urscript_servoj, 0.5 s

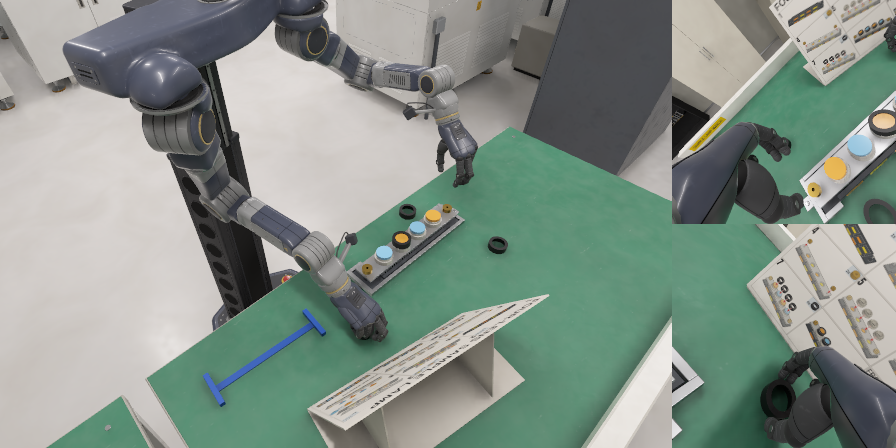R joints 72 -19 -61 101 -12 -55 -9, 437 -177 18, 0 0 -100, 100 -9 0, 52, tips 15 14 124, 23 81 125, 7 82 125, -10 40 66, -21 39 59. L joints 72 51 -81 104 57 -69 -8, 480 243 172, -1 0 -100, -86 50 1, 51, tips 15 -14 124, 24 -80 125, 6 -80 125, -10 -40 66, -21 -39 60. Torso joints 659. Base. Camera 653 -660 906, -35 60 -72, 88 47 -3
servoj([1.2514, -0.3350, -1.0698, 1.7629, -0.2018, -0.9542, -0.1508]) # right
rq_move(116) # right
set_thumb([0.015, 0.014, 0.124]) # right
set_index([0.023, 0.081, 0.125]) # right
set_middle([0.007, 0.082, 0.125]) # right
set_ring([-0.010, 0.040, 0.066]) # right
set_little([-0.021, 0.039, 0.059]) # right
servoj([1.2616, 0.8873, -1.4063, 1.8093, 1.0008, -1.2122, -0.1364]) # left
rq_move(121) # left
set_thumb([0.015, -0.014, 0.124]) # left
set_index([0.024, -0.080, 0.125]) # left
set_middle([0.006, -0.080, 0.125]) # left
set_ring([-0.010, -0.040, 0.066]) # left
set_little([-0.021, -0.039, 0.060]) # left
set_torso([0.659])
set_base([0.000, 0.000, 0.0000])

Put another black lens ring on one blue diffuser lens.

servoj([1.2484, -0.3354, -1.0659, 1.7606, -0.2022, -0.9499, -0.1520]) # right
rq_move(143) # right
set_thumb([0.015, 0.019, 0.125]) # right
set_index([0.023, 0.076, 0.125]) # right
set_middle([0.007, 0.075, 0.126]) # right
set_ring([-0.010, 0.040, 0.067]) # right
set_little([-0.022, 0.039, 0.060]) # right
set_thumb([0.015, -0.015, 0.124]) # left
set_base([0.000, 0.000, -0.0002])
